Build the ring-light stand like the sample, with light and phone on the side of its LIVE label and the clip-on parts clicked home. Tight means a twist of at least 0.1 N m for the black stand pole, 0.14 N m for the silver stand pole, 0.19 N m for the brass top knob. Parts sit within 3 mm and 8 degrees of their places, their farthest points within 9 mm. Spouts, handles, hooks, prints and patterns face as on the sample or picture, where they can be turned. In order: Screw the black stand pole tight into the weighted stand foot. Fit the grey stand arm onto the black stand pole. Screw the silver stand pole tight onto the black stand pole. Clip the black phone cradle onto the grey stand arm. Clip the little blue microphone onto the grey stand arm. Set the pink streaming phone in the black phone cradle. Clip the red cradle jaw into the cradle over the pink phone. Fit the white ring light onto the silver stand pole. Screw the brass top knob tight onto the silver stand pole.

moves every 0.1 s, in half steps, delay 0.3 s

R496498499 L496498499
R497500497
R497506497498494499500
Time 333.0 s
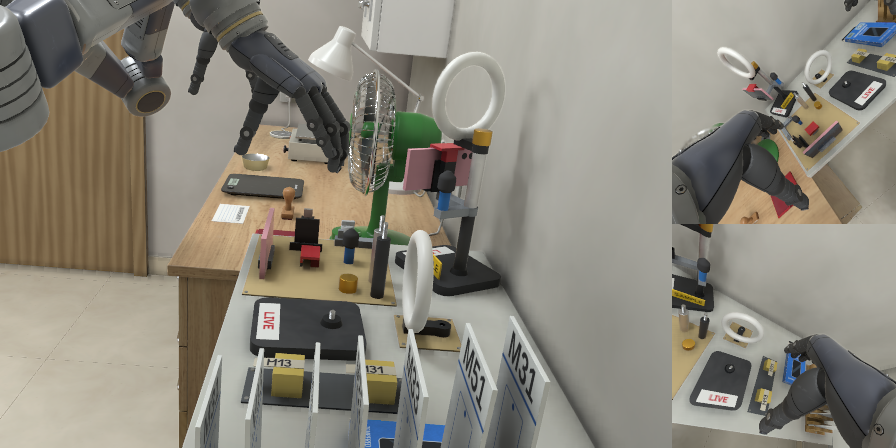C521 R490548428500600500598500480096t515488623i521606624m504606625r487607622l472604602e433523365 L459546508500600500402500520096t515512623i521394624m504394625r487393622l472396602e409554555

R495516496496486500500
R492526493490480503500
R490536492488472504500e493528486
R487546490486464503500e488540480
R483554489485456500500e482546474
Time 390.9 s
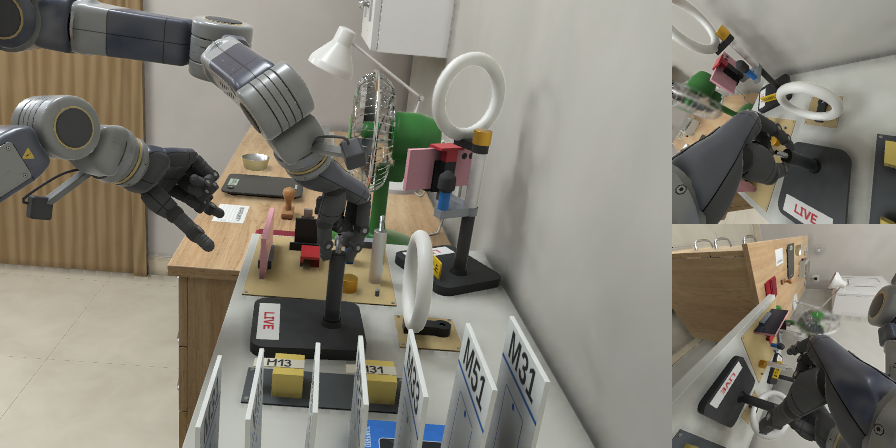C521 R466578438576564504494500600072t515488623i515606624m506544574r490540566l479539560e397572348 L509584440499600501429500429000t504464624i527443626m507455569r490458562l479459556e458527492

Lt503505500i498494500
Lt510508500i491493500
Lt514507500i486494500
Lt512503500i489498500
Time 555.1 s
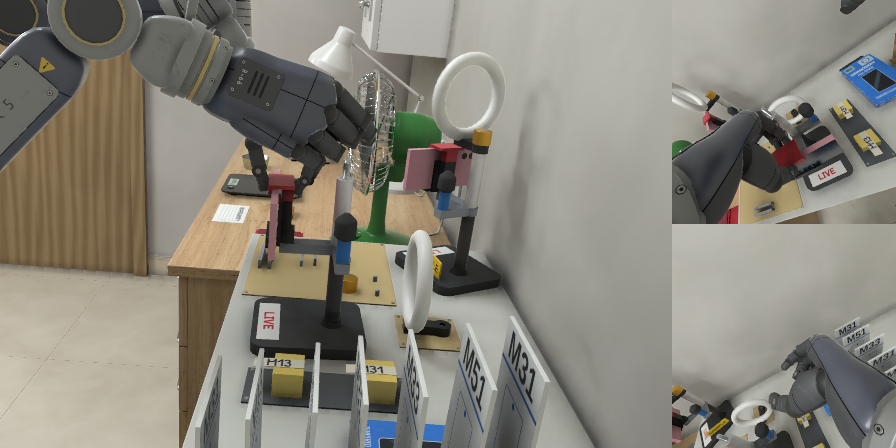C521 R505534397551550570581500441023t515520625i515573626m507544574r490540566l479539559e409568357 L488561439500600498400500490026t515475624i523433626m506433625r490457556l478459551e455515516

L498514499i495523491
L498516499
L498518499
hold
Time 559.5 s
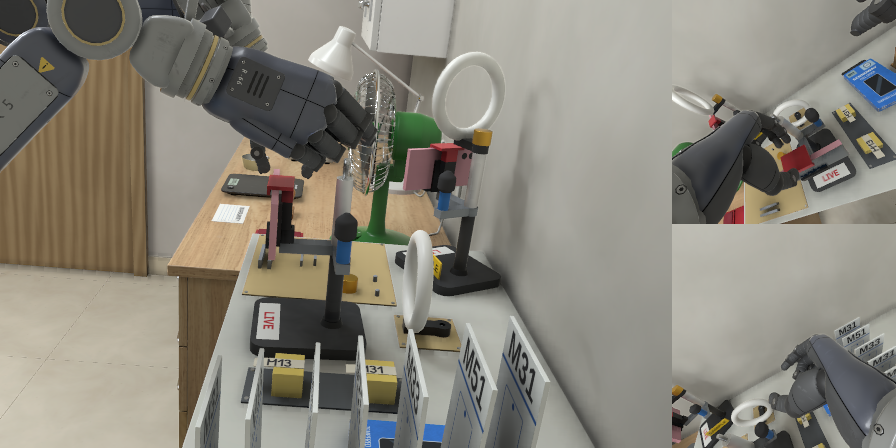C521 R504534397551550570581500441023t515520625i515573626m507544574r490540566l479539559e409568357 L491553441500600498400500491039t515480624i524426626m506426625r490459566l478461559e453513519

L587524537500504500500e498518506
L590526516501506498500e509516482
L591528493e518516460
L589530477501504498500
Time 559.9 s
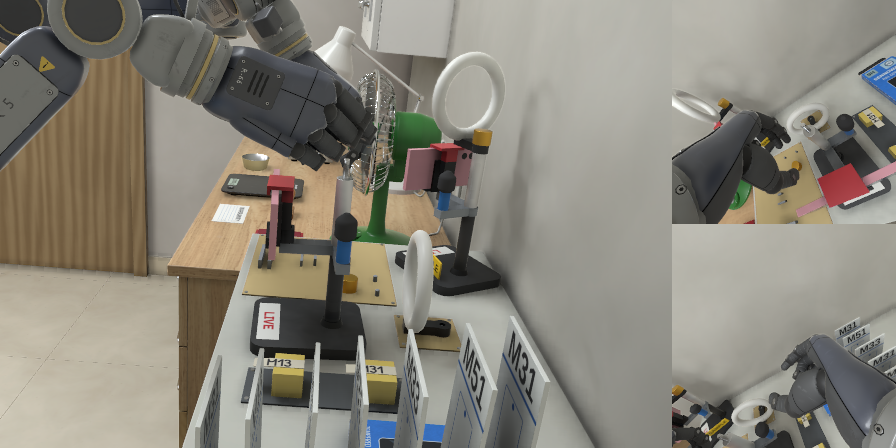C521 R505533397551550570581500441023t515520625i515573626m507544574r490540566l479539559e409568357 L507556454499600498400499494039t515480625i524426625m506427625r490459566l478461559e451516525

L581534463501504498500
L570536453501504498500
L549534459501504498500
L526526472
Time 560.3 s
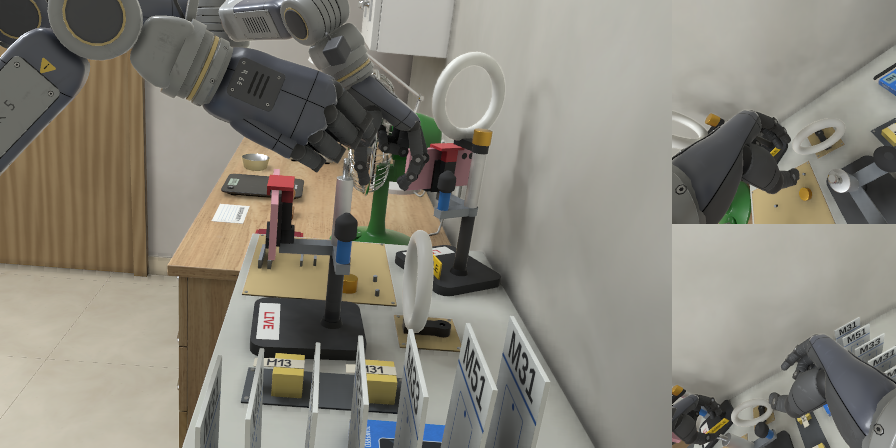C521 R505534397551550570581500441023t515520625i515573626m507544574r490540566l479539559e410568357 L528562452499600499400499497038t515480625i524426625m506427625r490459566l478461559e455520514

L509514484
L500504494501500498500
hold
hold
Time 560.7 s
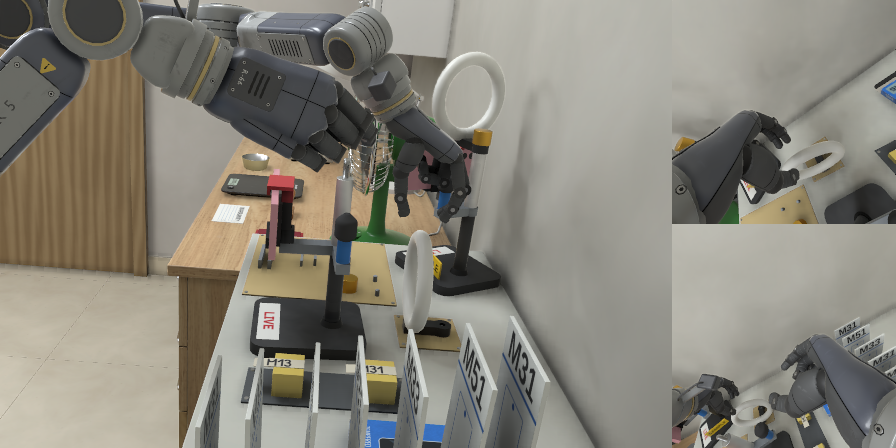C521 R505534397551550570581500441023t515520625i515573626m507544574r490540566l479539559e410568357 L537569445499600499400499500038t515480625i524426625m506427625r490459566l478461559e457523504

L497512501e498502499
L497528501e498508499
L497534501
L499532502
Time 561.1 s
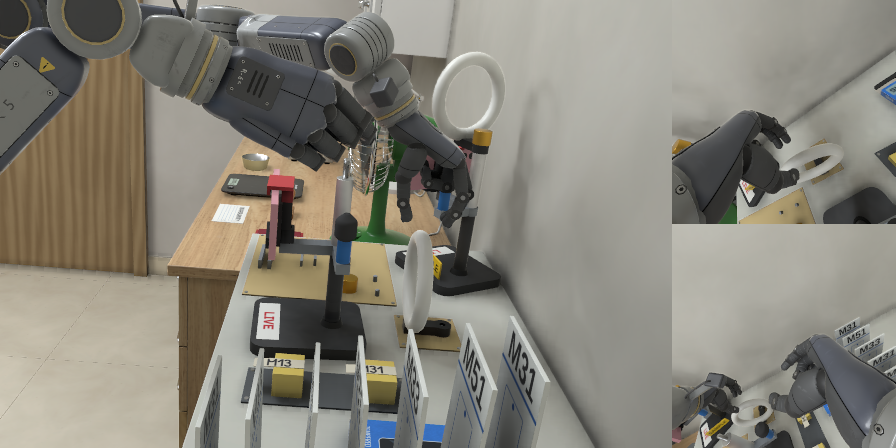C521 R504534397551550570581500441023t515520625i515573626m507544574r490540566l479539559e409568357 L538570444500600500400500500038t515480625i524426625m506427625r490459566l478461559e457523504

L500522500
L497514501
L496504500
L496500500
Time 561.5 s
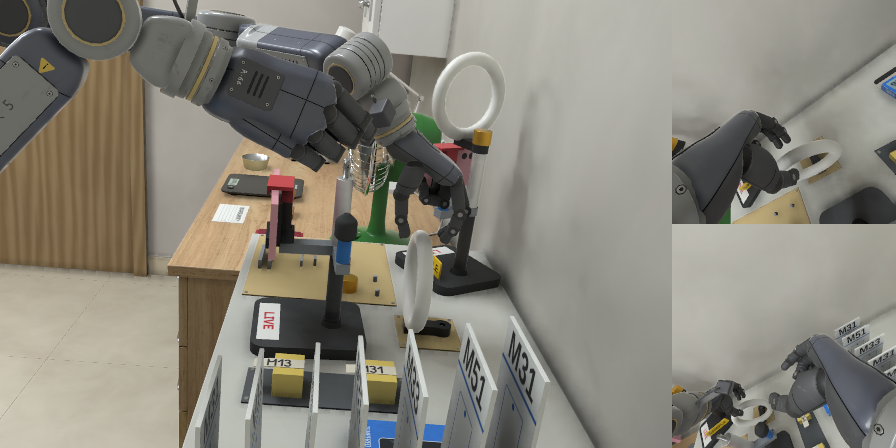C521 R505534397551550570581500441023t515520625i515573626m507544574r490540566l479539559e409568357 L538577445500600500400500500038t515480625i524426625m506427625r490459566l478461559e457526503

hold
Lt500494499i500504500m500504500
Lt500493499
Li500504500m500504500
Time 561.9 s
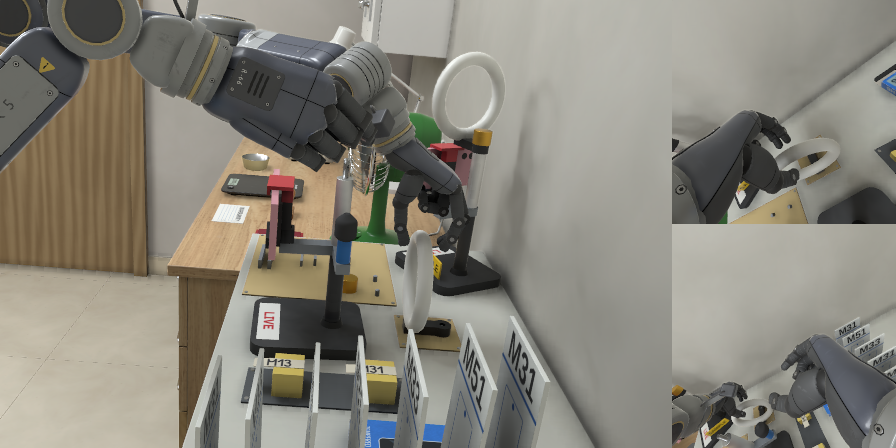C521 R504534397551550570581500441023t515520625i515573626m507544574r490540566l479539559e409568357 L538578445500600500400500500038t515480625i524426625m506427625r490459566l478461559e457527503

Lt500496500i500504500m500504500
Li500504500m500504500
Lt500497500i500504500m500504500
Lt500497500i500504500m500504500
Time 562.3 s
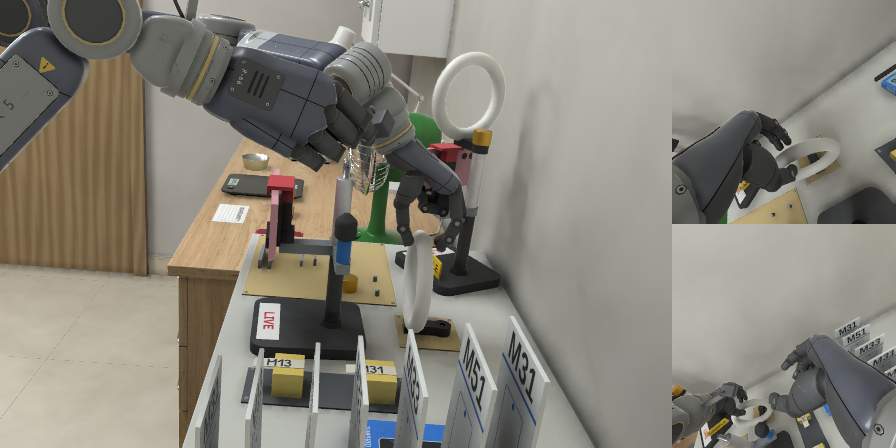C521 R505534397551550570581500441023t515520625i515573626m507544574r490540566l479539559e409568357 L538578445500600500400500500027t515473624i524431625m506432625r490459566l478461559e457527503

Lt500496500i500504500m500504500
Li500504500m500504500
Lt500500499i499500500m501500500
Lt501493498i499502499m500502499
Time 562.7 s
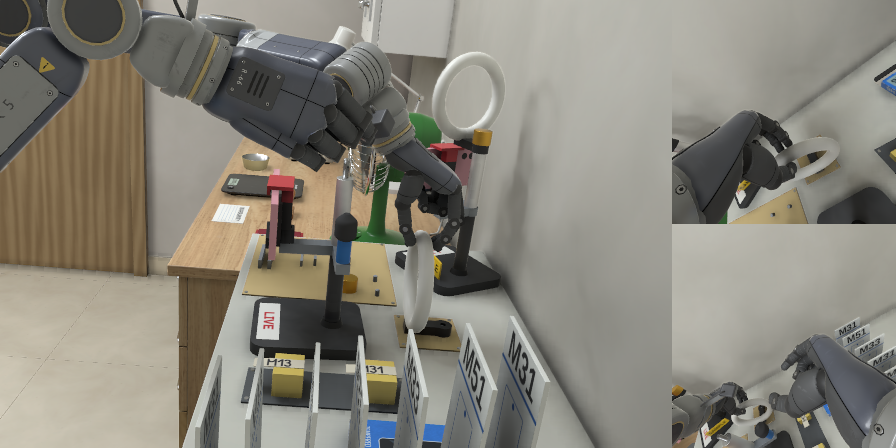C521 R505534397551550570581500441023t515520625i515573626m507544574r490540566l479539559e409568357 L538578445500600500400500500019t515470624i524436625m506436625r490459566l478461559e457527503

Lt501486496i499505498m500505497r500500497l500500497
Lt501483495i499508498m499508497l501500497
Lr500500497
Lr500500497l501499498
Ll501500498
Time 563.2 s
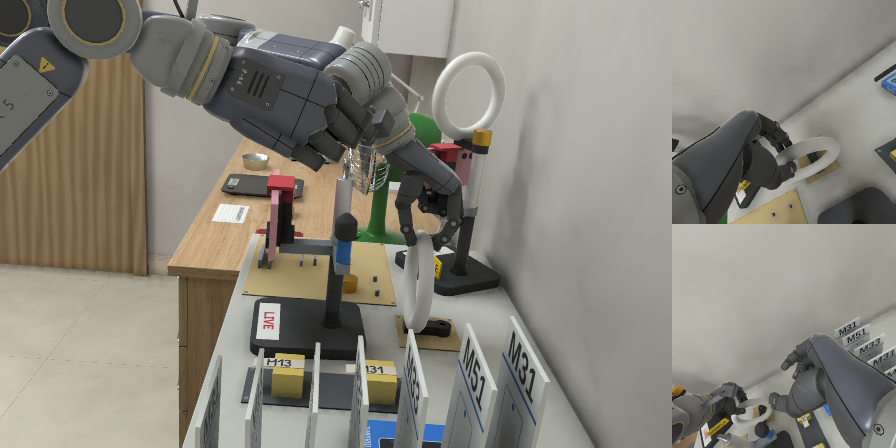C521 R505534397551550570581500441023t515520625i515573626m507544574r490540566l479539559e409568357 L538578445500600500400500500016t515469624i523437625m507437625r490459564l478461558e457527503

Lr500500497l500500498
L497496501r500500497l500500498
L497486501
L496474499r500499498l500499498
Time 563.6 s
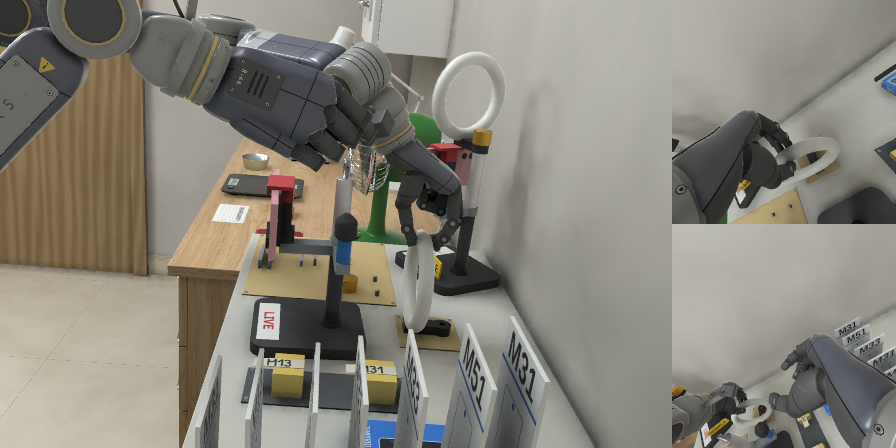C521 R504534397551550570581500441023t515520625i515573626m507544574r490540566l479539559e409568357 L538578445500600500400500500016t515468624i523437625m506437625r490460561l479460555e457527503

L492454493
L489436485
L483420478r499499499l500499499e504460484
L477410471500498500500e502450479
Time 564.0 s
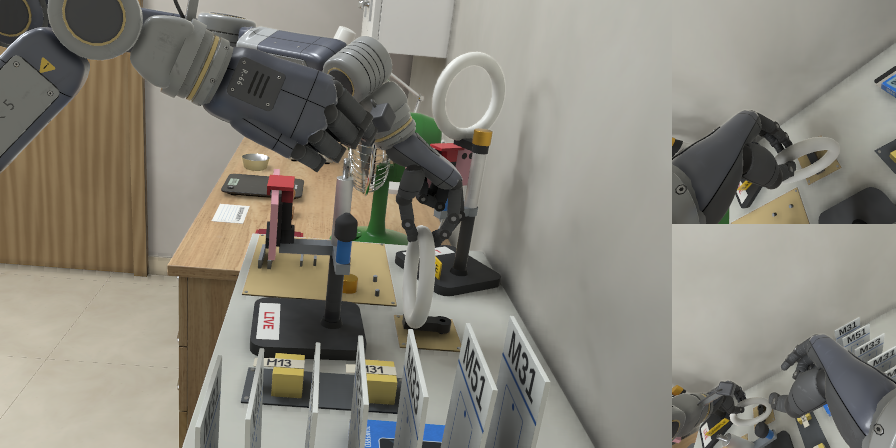C521 R505534397551550570581500441023t515520625i515573626m507544574r490540566l479539559e409568357 L537575444500600500400500499016t515468624i523437625m506437625r490459558l479459552e457524503

L471406469e501450477
L466406471r500499499e497452480
L465404473
L462406476500498500500
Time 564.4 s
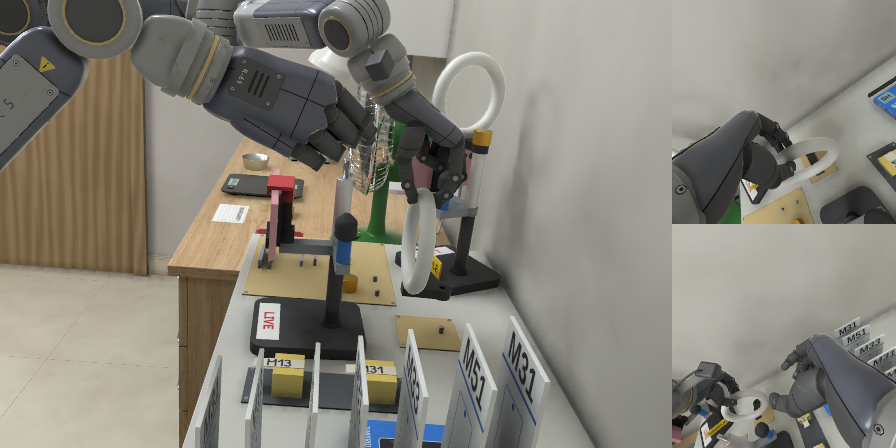C521 R504534397551550570581500441023t515520625i515573626m507544574r490540566l479539559e409568357 L534557439500600500400500499016t515468624i523437625m506437625r490458557l478458551e458514500

L459408479
L455408482
L449410486500498500500e487450489
L443414492e485450494
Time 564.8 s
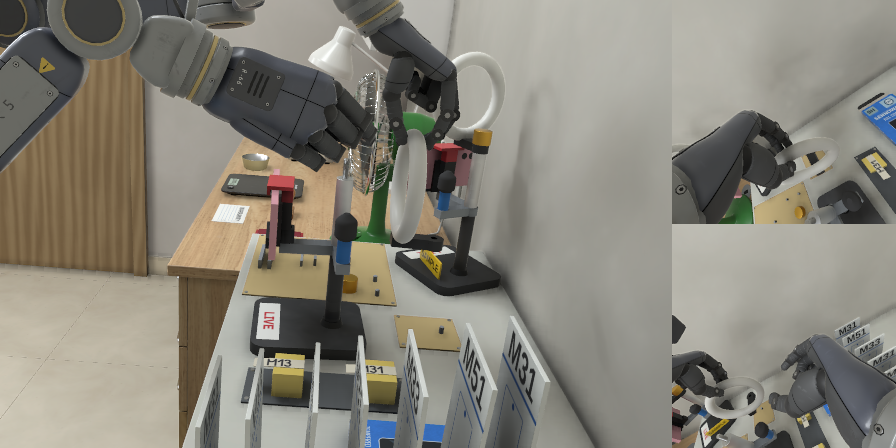C521 R505534397551550570581500441023t515520625i515573626m507544574r490540566l479539559e409568357 L526536433500600500400500498016t515468624i523437625m506437625r490457556l478458551e456504497

L434422504500498500500
L427436516e494484515
L423460532500498500500
L427488542
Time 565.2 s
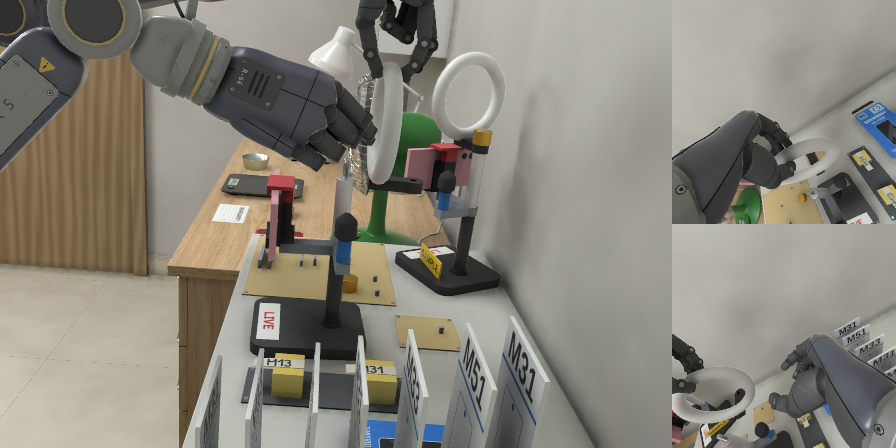C521 R504534397551550570581500441023t515520625i515573626m507544574r490540566l479539559e409568357 L515517431501600500400501497016t515468624i523437625m506437625r490457556l478458551e453494496

L448510538499498502500
L471522525499498502500
L487516510
L497504503
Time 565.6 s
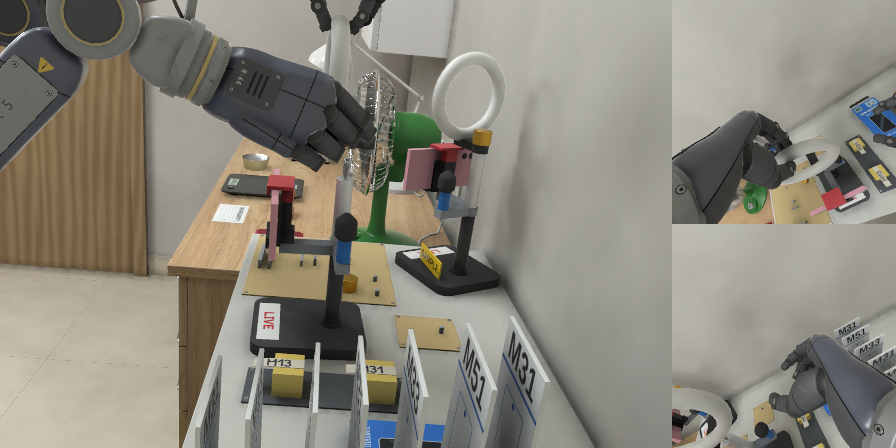C521 R504534397551550570581500441023t515520625i515573626m507544574r490540566l479539559e409568357 L499510437501600499400501495016t515468624i523437625m506437625r490457556l478458551e453494506

L498500499
L497500501
hold
L497502501
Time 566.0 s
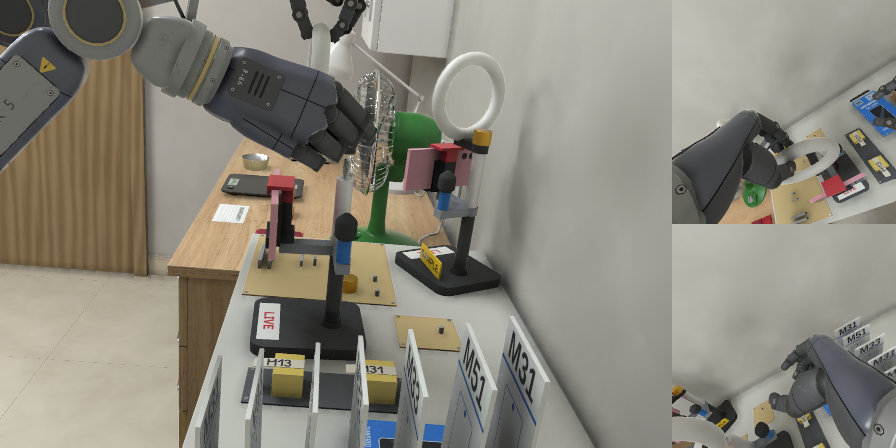C521 R505534397551550570581500441023t515520625i515573626m507544574r490540566l479539559e409568357 L497513439501600499400501495016t515468624i523437625m506437625r490457556l478458551e453495508

L498506499501500498500
L498508499501500496500
L496508500500500496500
L497508501t500486496i500508497m500508497
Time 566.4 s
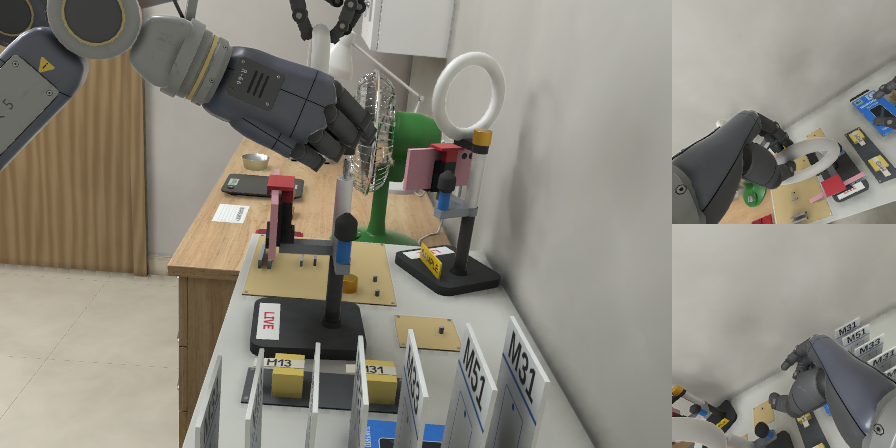C521 R504534397551550570581500441023t515520625i515573626m507544574r490540566l479539559e409568357 L497514439501600499400501495016t515468624i523437625m506437625r490457556l478458551e453496508

L497508501
L497510501
L497510501
L498510499
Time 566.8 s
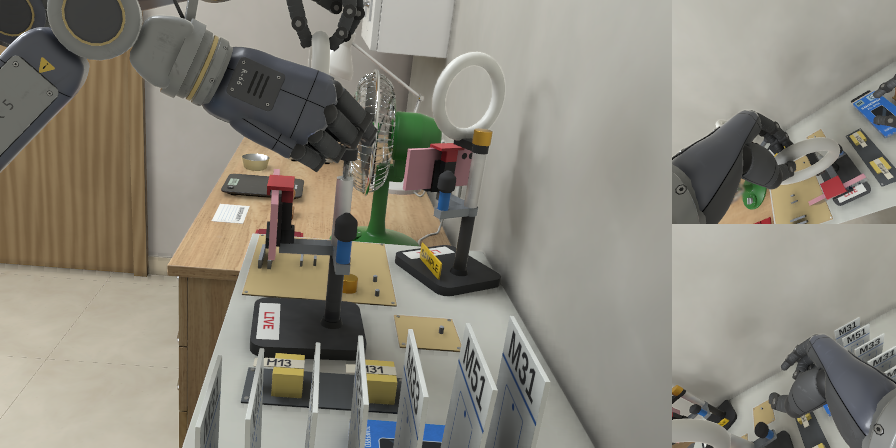C521 R504534397551550570581500441023t515520625i515573626m507544574r490540566l479539559e409568357 L497516439503600499400503494016t515469624i524438625m506437625r490457556l478458551e453497509

L498508499
L497508501
L497510501t502485496
L497510501e499500502
